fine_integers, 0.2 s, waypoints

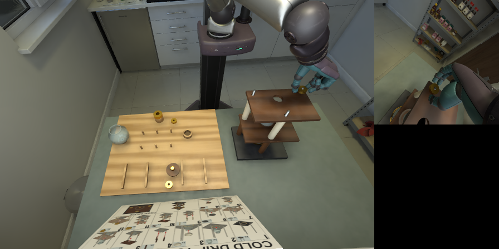R 577 172 280, 1 -1 -100, -8 100 -1, 32, tips 15 23 124, 24 70 125, 6 71 125, -10 40 66, -21 39 59. Base. Camera 957 -191 662, -58 -2 -82, 5 100 -5
57673,17157,27955,-1240,31313,-85,3207,1457,2336,12411,2355,6991,12519,638,7095,12501,-964,4034,6575,-2149,3867,5944,0,0,0

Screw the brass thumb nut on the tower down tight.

57649,17101,27802,-2278,31299,-21,3238,1387,2261,12414,2356,6907,12512,639,7078,12496,-966,4019,6480,-2131,3860,5944,-7,-63,-1
